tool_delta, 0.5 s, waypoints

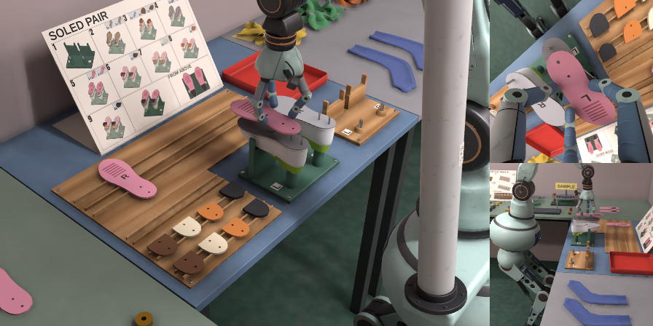R 71 684 1075, 0 100 0, -96 0 27, 51, tips 0 -31 146, 33 19 147, -29 14 146. Base. Camera 849, 0 61 79, 100 -1 0

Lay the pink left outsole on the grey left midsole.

R508483503499500497486t500502500i492495498m505501499 B500500500
